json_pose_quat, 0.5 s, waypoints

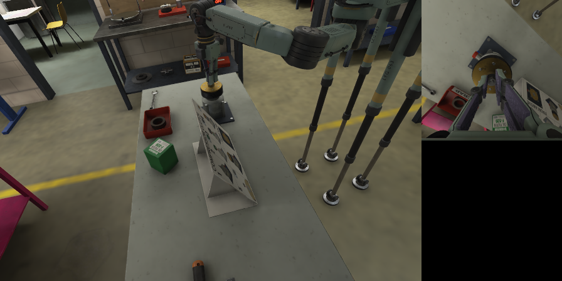R 734 -147 188, 1 0 -100, -44 90 0, 15. Base. Camera 984 651 638, -18 -70 -69, -93 35 -11
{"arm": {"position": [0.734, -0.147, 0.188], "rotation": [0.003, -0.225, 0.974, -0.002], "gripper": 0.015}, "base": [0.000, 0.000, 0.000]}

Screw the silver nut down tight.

{"arm": {"position": [0.733, -0.143, 0.188], "rotation": [0.002, 0.303, 0.953, 0.003], "gripper": 0.009}, "base": [0.000, 0.000, 0.001]}
